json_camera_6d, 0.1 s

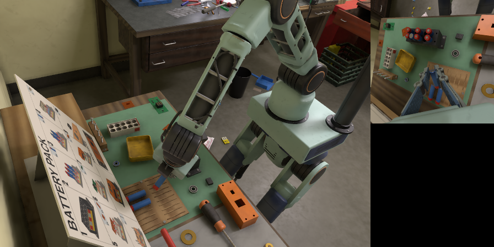R -48 136 887, -15 35 93, 79 60 -10, 17. Base. Camera 795, 11 -74 -67
{"arm": {"position": [-0.048, 0.136, 0.887], "rotation": [0.593, -0.718, 0.365, 0.791, 0.604, -0.098], "gripper": 0.017}, "base": [0.000, 0.000, 0.000]}

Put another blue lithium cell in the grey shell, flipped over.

{"arm": {"position": [-0.033, 0.101, 0.900], "rotation": [0.450, -0.873, 0.189, 0.874, 0.474, 0.107], "gripper": 0.009}, "base": [0.000, 0.000, 0.000]}
